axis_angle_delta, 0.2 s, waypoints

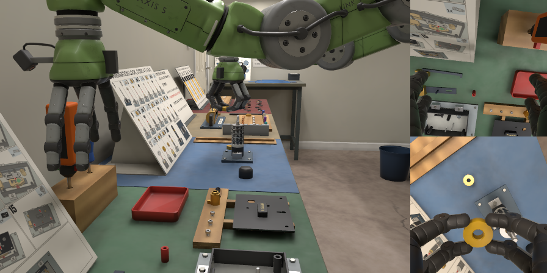R 479 -167 135, 2 -1 -100, -100 3 -2, 17, tips 19 -17 130, 18 16 131, -18 15 131, -18 -15 130. L 344 435 178, 0 0 -100, 54 -84 0, 126, tips 18 74 147, 18 -74 147, -18 -74 147, -18 74 147. Base. Camera -80 744 306, 56 -80 -23, -82 -58 -1

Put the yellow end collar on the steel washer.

right position: -3.5 1.7 0.9; rotation: 0.05 1.00 0.06 1.0; gripper: 0.2; thumb: 0.0 0.1 -0.1; index: 0.0 -0.4 -0.2; middle: 0.0 -0.4 -0.2; ring: 0.0 0.4 -0.1
left position: 0.0 0.0 0.0; rotation: 0.18 -0.98 -0.13 0.1
base: 0.0 0.0 0.0
